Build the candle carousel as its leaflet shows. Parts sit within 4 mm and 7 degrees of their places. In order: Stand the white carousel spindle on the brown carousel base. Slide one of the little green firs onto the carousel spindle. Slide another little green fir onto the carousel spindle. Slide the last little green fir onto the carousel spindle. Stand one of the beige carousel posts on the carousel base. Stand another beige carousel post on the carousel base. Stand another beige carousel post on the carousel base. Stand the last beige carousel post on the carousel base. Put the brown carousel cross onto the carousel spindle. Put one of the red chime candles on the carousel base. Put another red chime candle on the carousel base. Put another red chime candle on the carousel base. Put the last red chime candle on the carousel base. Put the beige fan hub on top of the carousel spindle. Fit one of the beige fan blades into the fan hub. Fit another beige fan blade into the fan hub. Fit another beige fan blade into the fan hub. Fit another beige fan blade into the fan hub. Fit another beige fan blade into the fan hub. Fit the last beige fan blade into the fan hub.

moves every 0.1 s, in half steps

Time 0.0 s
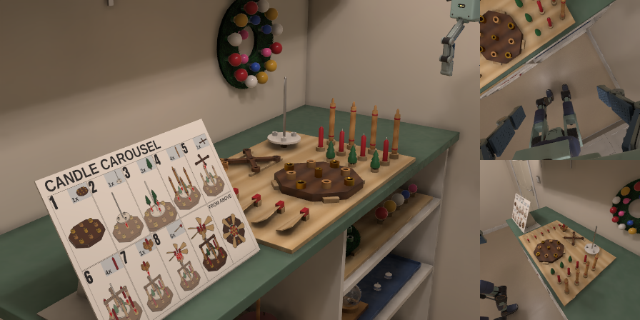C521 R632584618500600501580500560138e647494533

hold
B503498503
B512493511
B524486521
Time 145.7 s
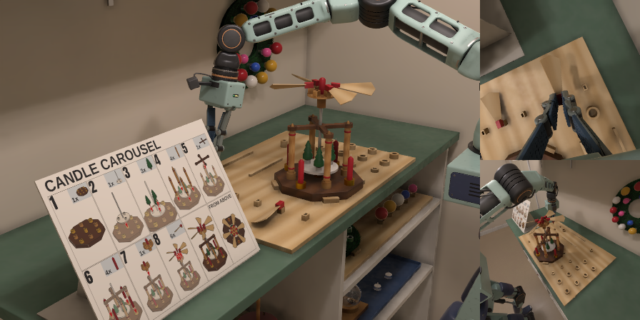C521 R482632617481597486435499576011e581545630

R548392500498578501500e568384475
R569402506497584500500
R578408514497588500500
R580410518497588500500
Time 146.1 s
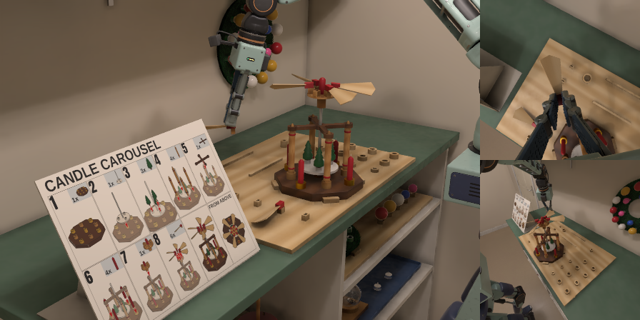C521 R495609618474597499492499600011e598518621

R578410519497590500500
R578410522500592500500
R575418525500592500500
R575428525500592500500e544464438
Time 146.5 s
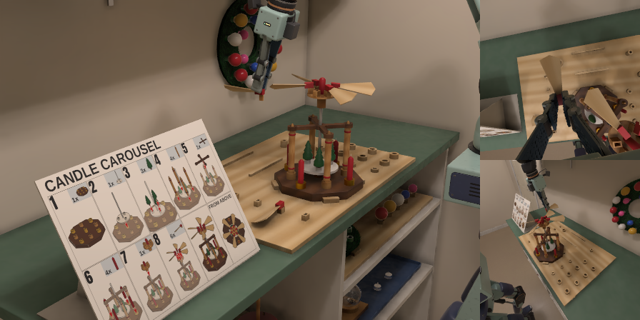C521 R513590622477596515558501582011e614501603

R580442531499592498500
R585454537500592497500
R592466544502592499500
R597476550502592499500
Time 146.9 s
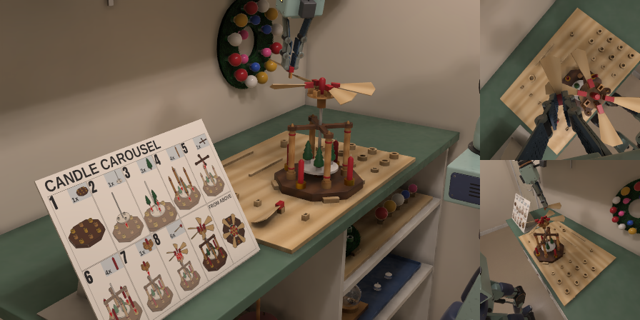C521 R532579630491596527597502526011e622496592

R597484550502592499500
R589496541500586497500
R564516518500578497500
R541530501500566497500
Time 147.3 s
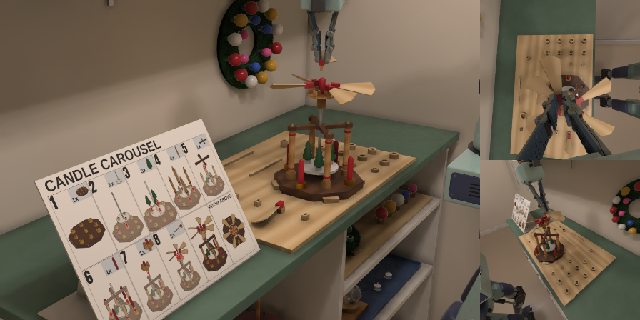C521 R551578638509596526592502461011e625495590

R520538496502544496500
R506536498502524499500
R500522497500510500500
hold
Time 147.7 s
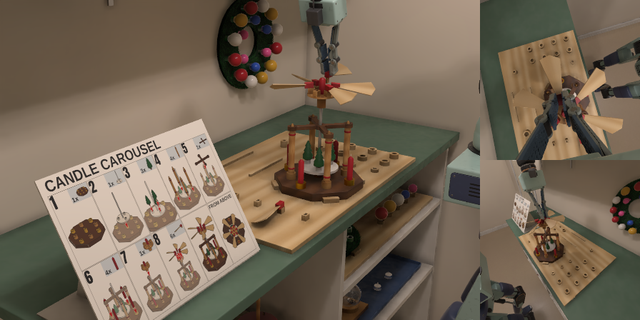C521 R553585638516596524581501441011e622496592

R500500500
hold
hold
R500504500
R500508500500500497500
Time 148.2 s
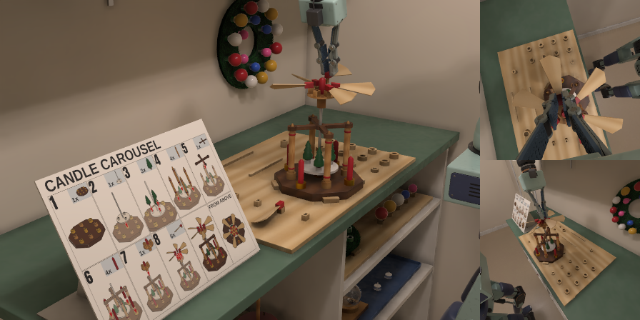C521 R554586638516596524581501441011e622496592

R500512500
R497516500
R499518498
R500520500498500501500
